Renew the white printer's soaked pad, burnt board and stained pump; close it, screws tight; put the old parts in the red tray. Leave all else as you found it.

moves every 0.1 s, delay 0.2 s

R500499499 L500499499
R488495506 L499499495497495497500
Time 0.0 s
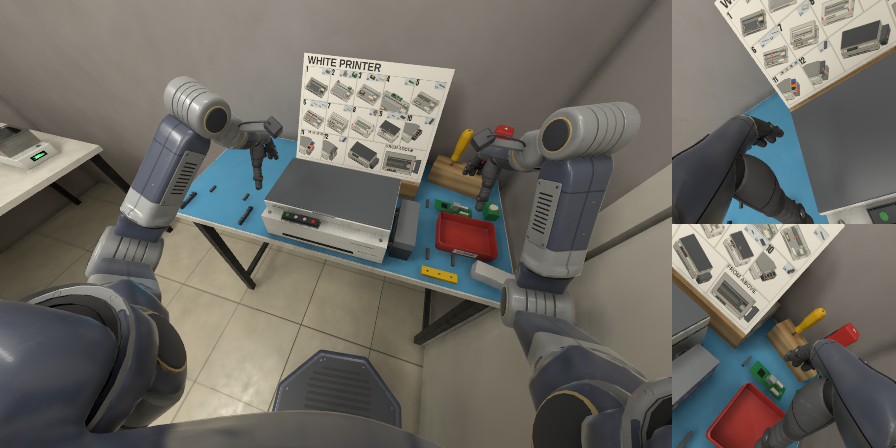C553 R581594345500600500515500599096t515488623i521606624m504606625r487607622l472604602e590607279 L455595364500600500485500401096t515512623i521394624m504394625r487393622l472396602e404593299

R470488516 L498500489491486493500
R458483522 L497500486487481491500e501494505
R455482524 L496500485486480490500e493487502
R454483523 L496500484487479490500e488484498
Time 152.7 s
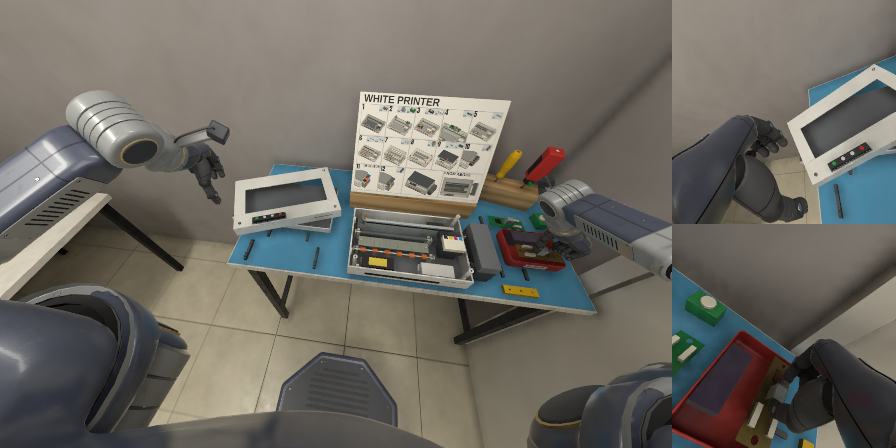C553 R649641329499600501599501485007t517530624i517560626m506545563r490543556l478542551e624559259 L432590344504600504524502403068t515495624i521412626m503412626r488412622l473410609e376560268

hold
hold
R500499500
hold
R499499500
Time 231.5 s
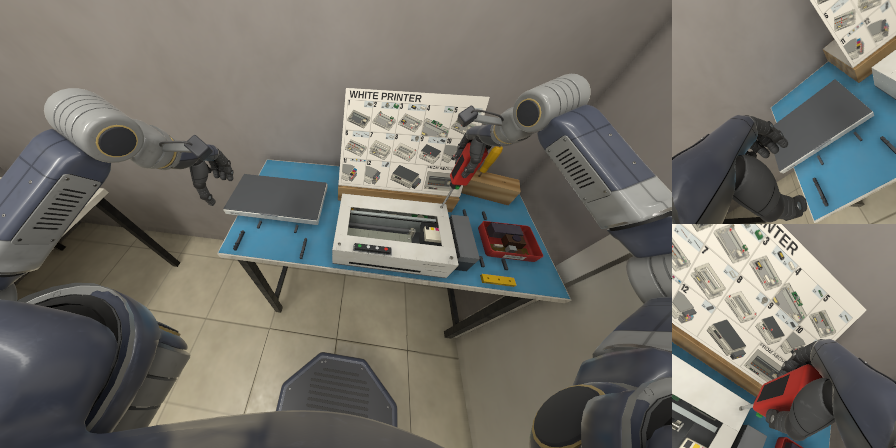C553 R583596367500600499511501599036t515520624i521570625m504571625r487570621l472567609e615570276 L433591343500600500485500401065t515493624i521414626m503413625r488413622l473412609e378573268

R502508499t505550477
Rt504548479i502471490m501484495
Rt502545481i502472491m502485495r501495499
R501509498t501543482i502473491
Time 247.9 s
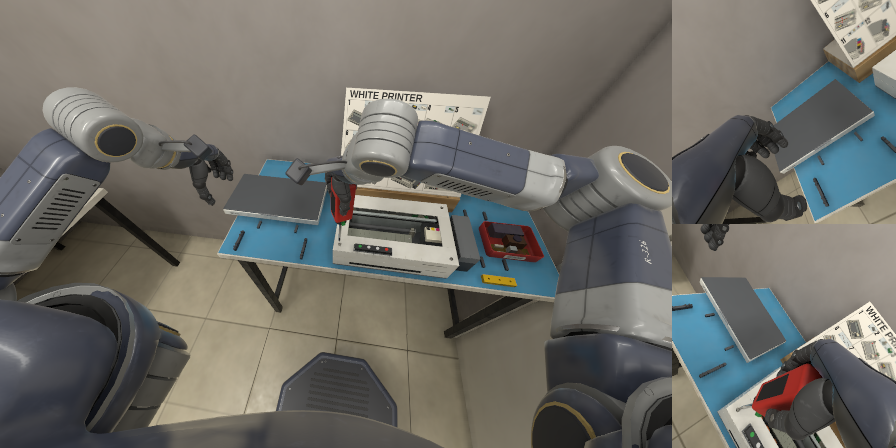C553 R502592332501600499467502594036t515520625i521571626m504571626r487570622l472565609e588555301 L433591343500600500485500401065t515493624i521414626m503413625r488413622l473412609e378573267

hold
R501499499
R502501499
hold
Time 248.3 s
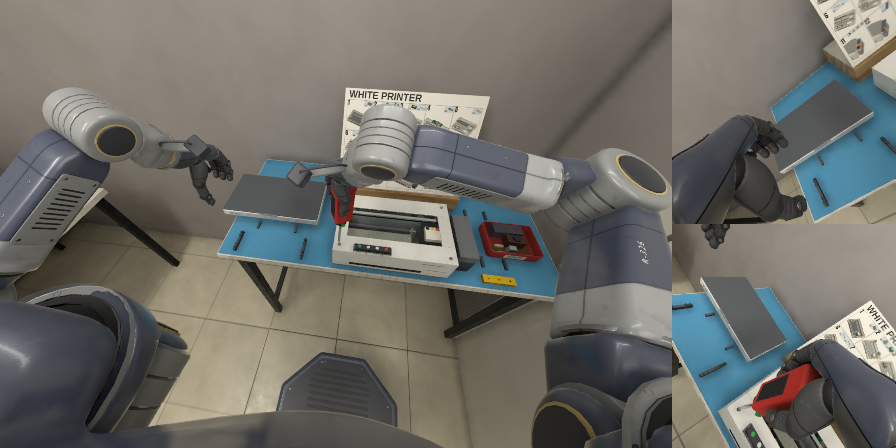C553 R501593332501600499467501594036t515520625i521571626m504571626r487570622l472565609e588555301 L433591343500600500485500401065t515493624i521414626m503413625r488413622l473412609e378573267

hold
hold
hold
hold
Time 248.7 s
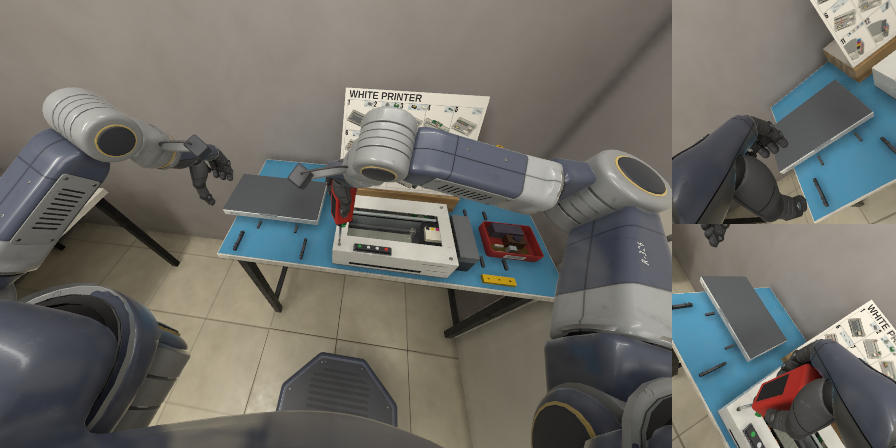C553 R502593332501600499467501594036t515520625i521571626m504571626r487570622l472565609e588556301 L433591343500600500485500401065t515493624i521414626m503413625r488413622l473412609e378573267

hold
R502498499
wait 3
R501500498
R501503498
R501505498
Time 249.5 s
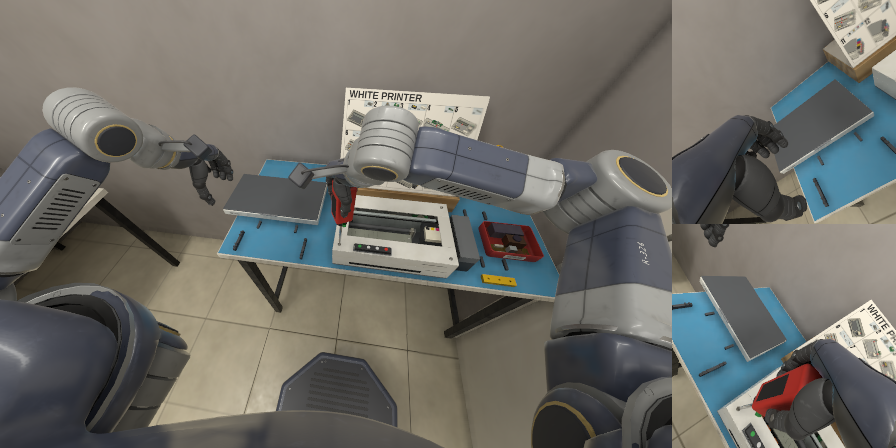C553 R502593332501600499467501594036t515520625i521571626m504571626r487570622l472565609e588556300 L433591343500600500485500401065t515493624i521414626m503413625r488413622l473412609e378573267

R501505498
R501505499
R501507499
R501508498
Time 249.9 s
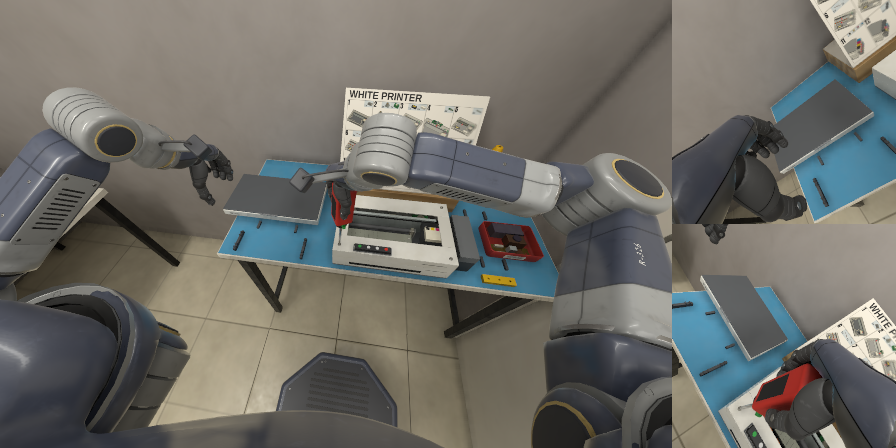C553 R502595332501600499467501594036t515520625i521570626m504571626r487570622l472565609e588557300 L433591343500600500485500401065t515493624i521414626m503413625r488413622l473412609e378573268

hold
hold
R502507499
hold
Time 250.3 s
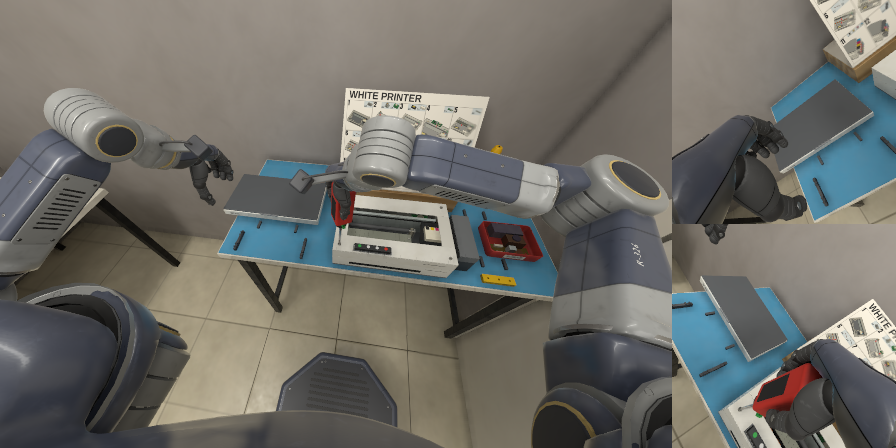C553 R502595332500600500467500594036t515519625i521570625m504571625r487570622l472565609e588558301 L433591343500600500485500401065t515493624i521414626m503413625r488413622l473412609e378573268

hold
R502506498
hold
hold
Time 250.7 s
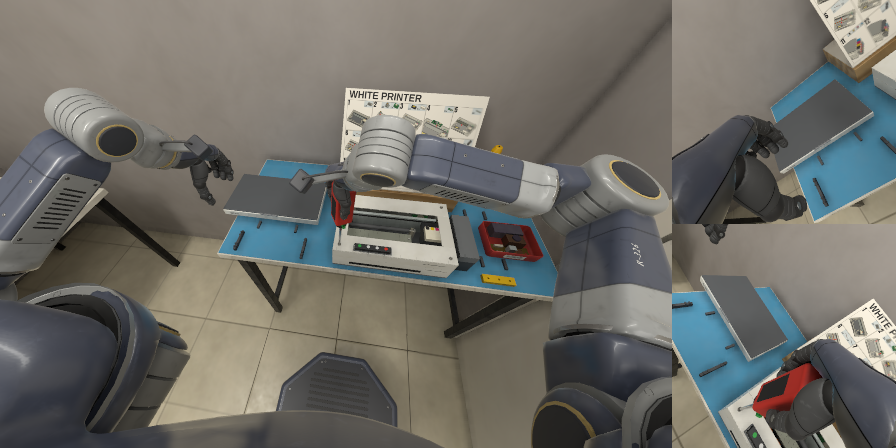C553 R502595333501600500467500594036t515519625i521570625m504571625r487570622l472565609e588558301 L433591343500600500485500401065t515493624i521414626m503413625r488413622l473412609e378573268

R502506498
R502507498
hold
hold
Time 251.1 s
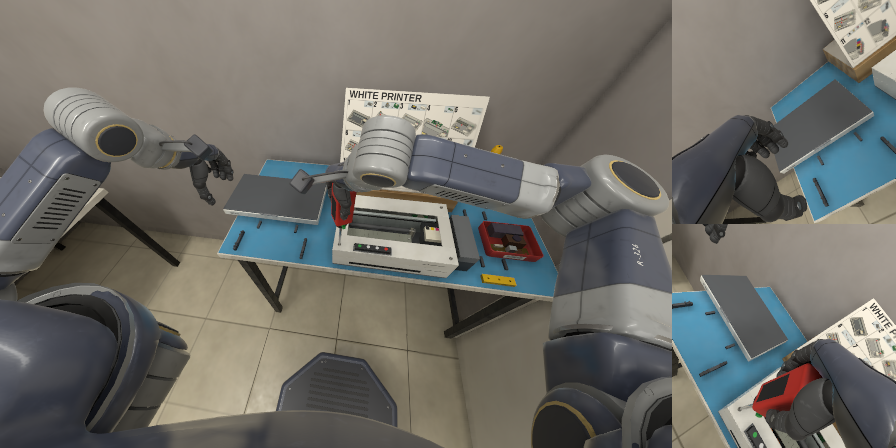C553 R502595332501600500467501594036t515519625i521570625m504571625r487570622l472565609e588558301 L433591343500600500485500401065t515493624i521414626m503413625r488413622l473412609e378573268

hold
hold
hold
Rt502539486i499479494m500487496r501494498
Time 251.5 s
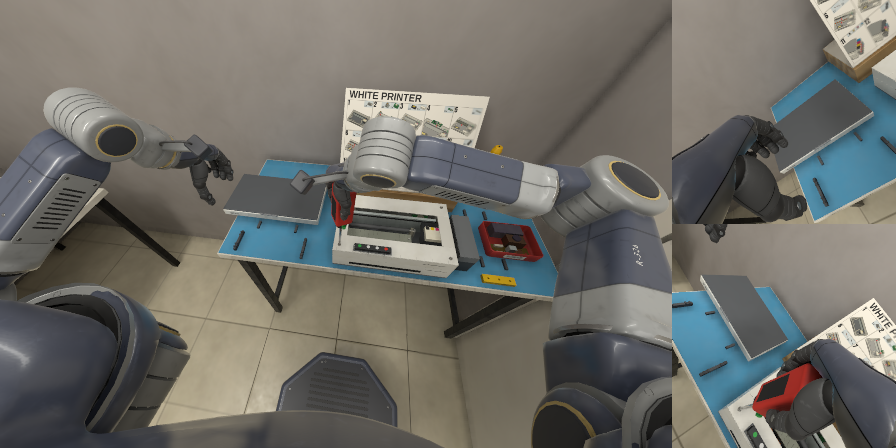C553 R502596332501600500467500594036t515519625i521570625m504571625r487570622l472565609e588558301 L433591343500600500485500401065t515493624i521414626m503413625r488413622l473412609e378573268

R501506498t504547480i499475491m500485494r501493498
hold
R502507499i500474491m501485495
hold
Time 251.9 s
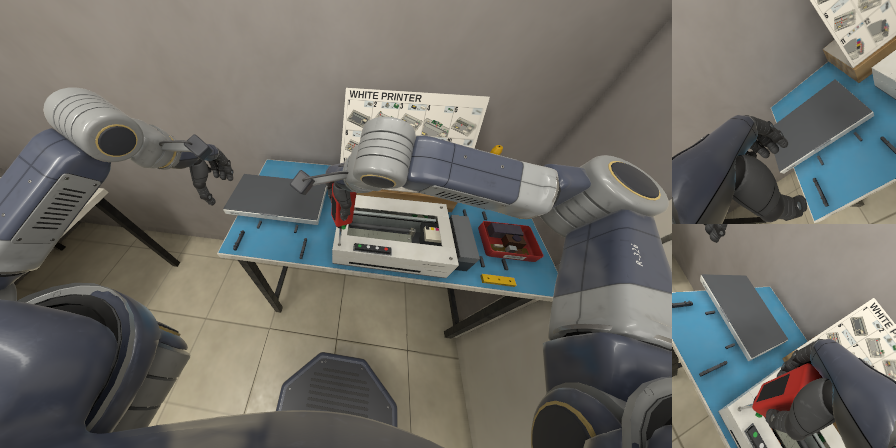C553 R502596332501600500467501594036t515520625i520570625m503571625r487570621l472565609e588558301 L433591343500600500485500401065t515493624i521414626m503413625r488413622l473412609e378573268

R502506498t503545481
Rt503543483i499476492m501486495r501494498
Rt502542484i499477493
Rt502540485i499478493
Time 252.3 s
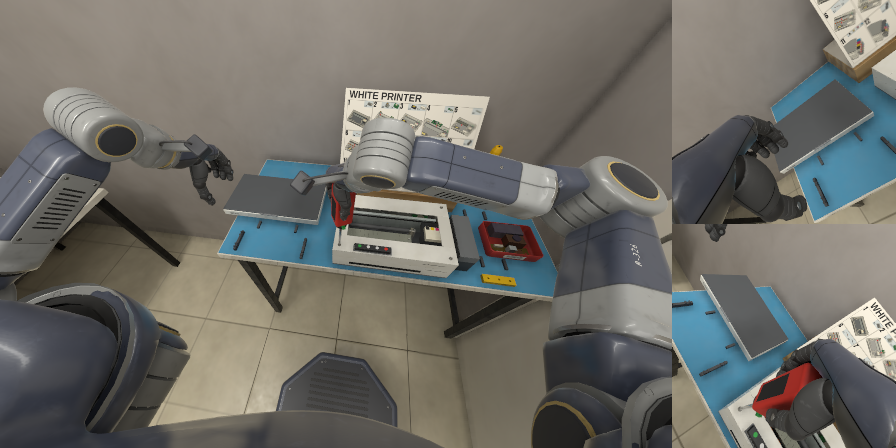C553 R502596332501600500467501594035t515520625i522570625m504571625r487570621l472565609e588558301 L433591343500600500485500401065t515493624i521414626m503413625r488413622l473412609e378573268

Rt502540486m500487496r501495499
R502507498t502539486
Ri498479494
hold
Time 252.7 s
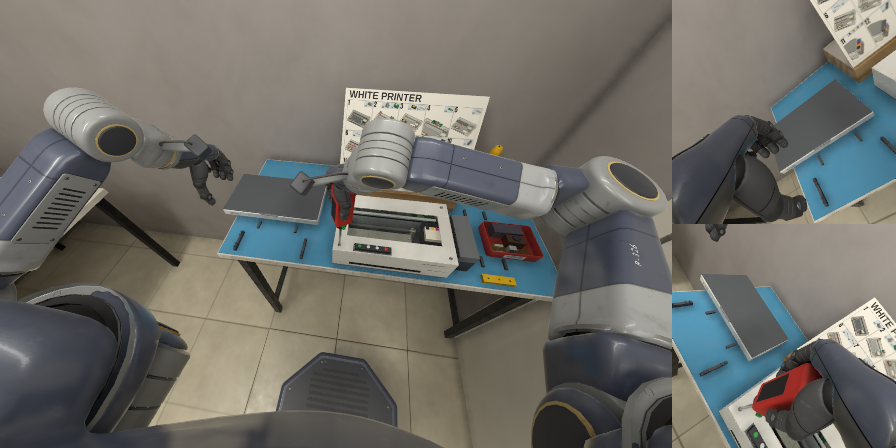C553 R502596332501600500467501594036t515520625i522570625m505571625r488570621l472565609e588558301 L433591343500600500485500401065t515493624i521414626m503413625r488413622l473412609e378573268

hold
hold
hold
R501507499
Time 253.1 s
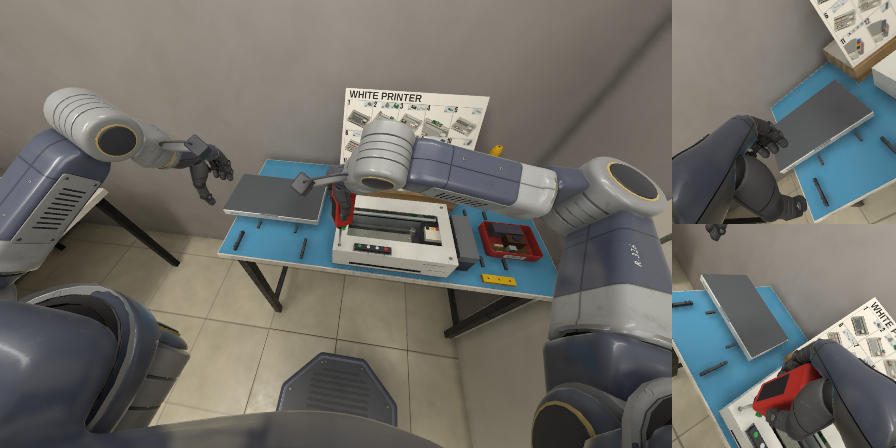C553 R502597332500600500467500594036t515520624i520570625m504571625r488570621l472565609e588558301 L433591343500600500485500401065t515493624i521414626m503413625r488413622l473412609e378573268

Rt512540487i500484495
R504506500t522540488i500489496m499488496r500493498
R504507500499502499500t524540489i499490497
hold
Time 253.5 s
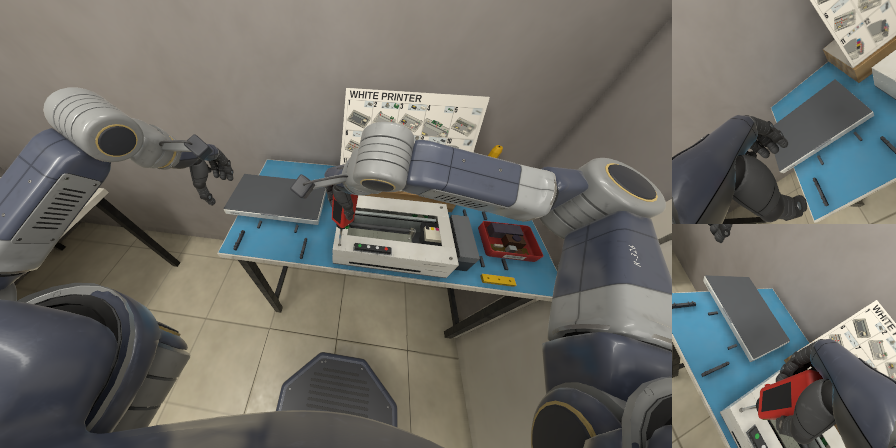C553 R501597332500600500465500594035t500518623i521564624m505571625r488574622l472565609e589559301 L433591343500600500485500401065t515493624i521414626m503413625r488413622l473412609e378573268

Rt525541487i499489497
hold
Rt527542486r500494499
hold
hold
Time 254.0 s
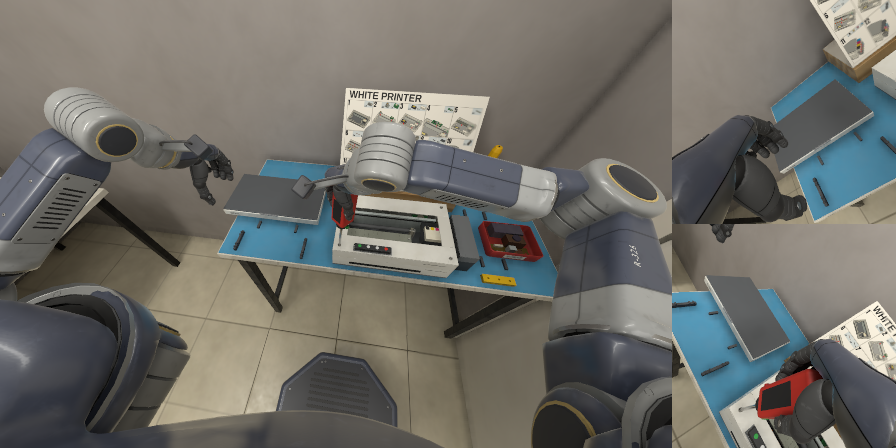C553 R501597332500600500464500593035t503518623i522565625m506571625r488574621l472565609e589559301 L433591343500600500485500401065t515493624i521414626m503413625r488413622l473412609e378573268

R503504499499496500500t526539488i498489497m498488497r500494499
R503502499499489500500t523531493i498493498m498490498r499495499
R502502499500486500500t519525495i498494499m498491498
R502502499500486499500t515521496i498495499m499492498
R501501499500487499500t512518497i499495499m499493498
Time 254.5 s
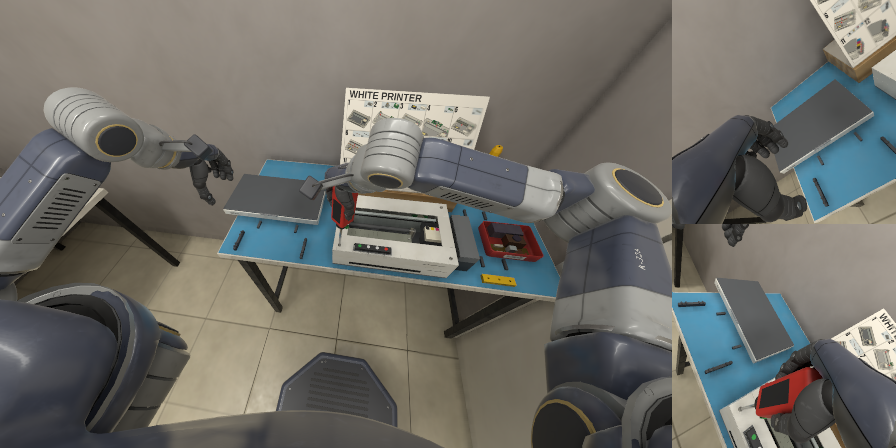C553 R502597332500600500455500589036t508518624i521567625m505571625r487572621l472565609e591560299 L433591343500600500485500401065t515493624i521414626m503413625r488413622l473412609e378573268

R501501499500488500500t509515498i499495499m499494499r501498500e506504496
R501501499499490500500t507514498r501499500
R501501499499492500500t504512499i500494499m500495499
R501501498500495500500
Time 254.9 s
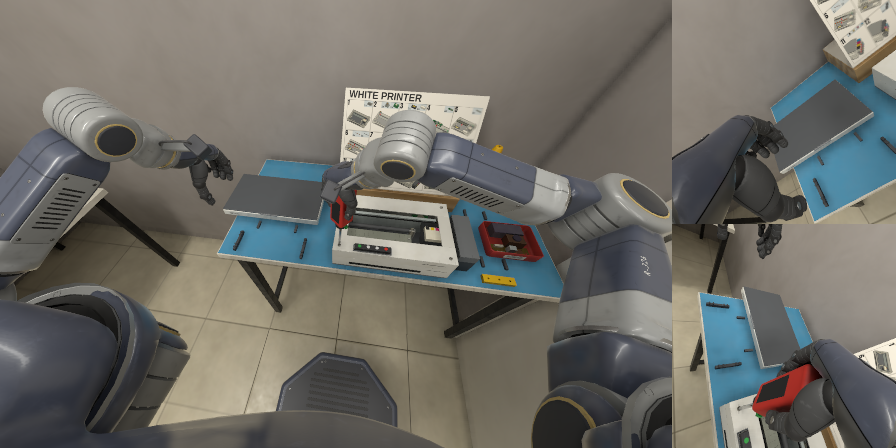C553 R502596332501600500436500577037t515518624i521570626m504571625r486570621l472565609e594563297 L433591343500600500485500401065t515493624i521414626m503413625r488413622l473412609e378573268

Rt502511499i500494499m501496499
hold
Rt500510499
Rt500513498
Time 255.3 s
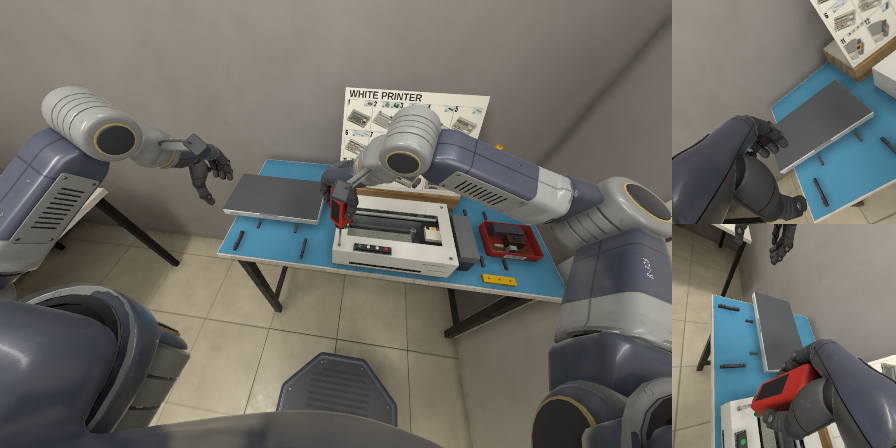C553 R502596332501600500430500571038t518518625i521570626m504570626r487570621l472565609e595563297 L433591343500600500485500401065t515493624i521414626m503413625r488413622l473412609e378573268

R501500499t500518497i500491498m500495499
R501497499t500520496
R501495499m500495498
R501492499t500518496m500494498
R501492498t500518496
hold
